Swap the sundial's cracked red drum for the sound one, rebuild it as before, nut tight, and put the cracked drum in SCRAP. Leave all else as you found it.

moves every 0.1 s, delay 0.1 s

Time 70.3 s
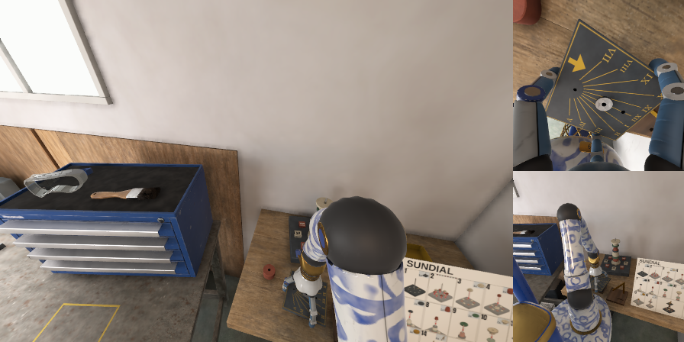C533 R541683328500600501592500462140t500435650i575539643m426538644e531549289

hold
R500498500500500500500
Rt501511501
Rt501511501m567486500
Rt501511501
Rt501511501
R500499500t501511501
R501503499500500501500t501511501
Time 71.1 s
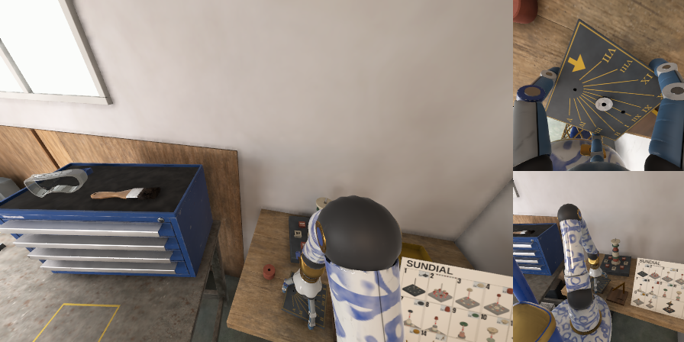C533 R541684328500600500592500461140t500435650i575539643m426538644e531550289

R502507499501500502500t501511501
R501508499t501511501
R500507499t501511501
R500505500t501511501
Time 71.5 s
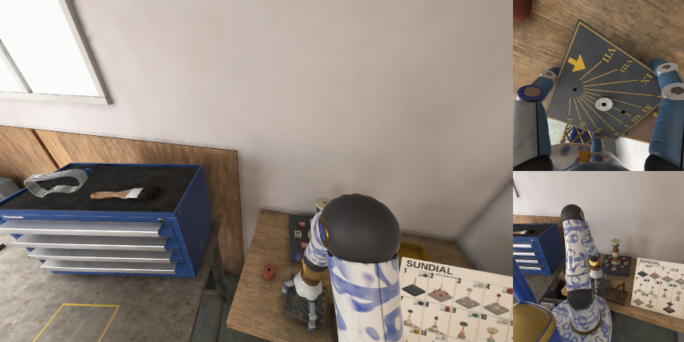C533 R541688328498600501592502461140t500434650i575539643m426538644e533551293

R500504500t501508501i443483504m554484504
R500503500500500501500t500503501i484494506m516494506
Rt500499500i500500501m500500501
Rt500499500i501501500m499501500
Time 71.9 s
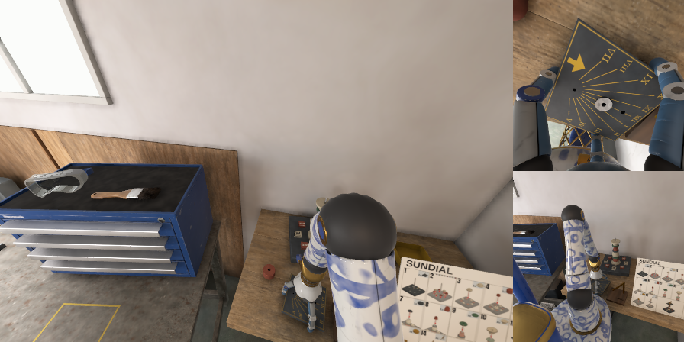C533 R541688328499600502592502461142t500433650i577539643m424538643e533552293

Rt500499501i500502501m500502501
Rt500498501i499501501m501501501
Rt500493499i500502500m500503500
Rt500484494i501505498m498506498
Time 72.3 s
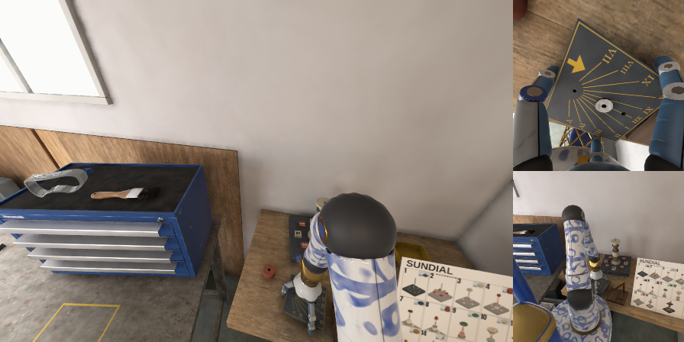C533 R541689328498600501592502461142t500430650i581541642m420540642e534552294

Rt500477489i505508494m494509493
Rt500478489i507510492m492511491
Rt500486491i506507494m494507493
Rt500493495i502502498m498502498
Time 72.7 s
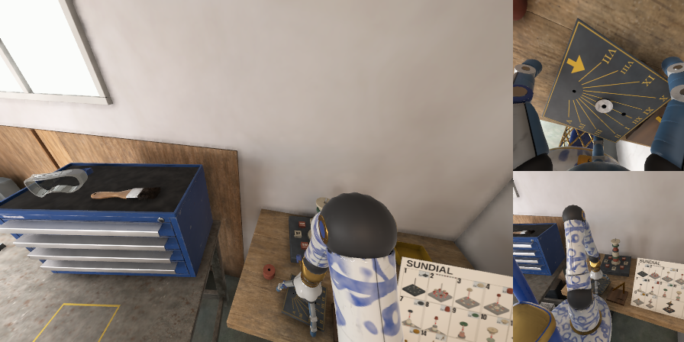C533 R541689328498600501592502461142t500405639i586550635m414550635e534552294

Ri499499501m501499501
Rm502498502
hold
R500499500
R500492500
